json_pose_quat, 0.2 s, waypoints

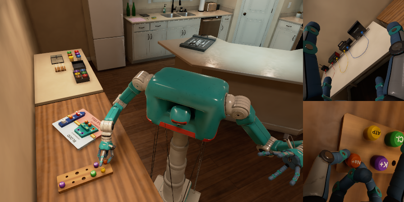R 361 -346 899, 48 20 -85, 37 -93 -1, 20, tips 0 -17 124, 94 0 110, 0 17 124, 17 0 79. L 289 462 1253, 75 -65 -14, -66 -75 -3, 126, tips 0 73 123, 73 0 123, 0 -73 123, -73 0 123. Base. Camera 962 237 1904, -74 -35 -57, -45 89 3
{"right": {"position": [0.361, -0.346, 0.899], "rotation": [0.054, -0.945, -0.181, -0.266], "gripper": 0.020, "thumb": [0.000, -0.017, 0.124], "index": [0.094, 0.000, 0.110], "middle": [0.000, 0.017, 0.124], "ring": [0.017, 0.000, 0.079]}, "left": {"position": [0.289, 0.462, 1.253], "rotation": [0.219, 0.704, -0.274, 0.618], "gripper": 0.126, "thumb": [0.000, 0.073, 0.123], "index": [0.073, 0.000, 0.123], "middle": [0.000, -0.073, 0.123], "ring": [-0.073, 0.000, 0.123]}, "base": [0.000, 0.000, 0.000]}

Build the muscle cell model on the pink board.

{"right": {"position": [0.360, -0.347, 0.917], "rotation": [0.053, -0.946, -0.179, -0.266], "gripper": 0.006, "thumb": [0.000, -0.014, 0.123], "middle": [0.000, 0.012, 0.122], "ring": [0.017, 0.000, 0.080]}, "left": {"rotation": [0.219, 0.704, -0.274, 0.617]}}
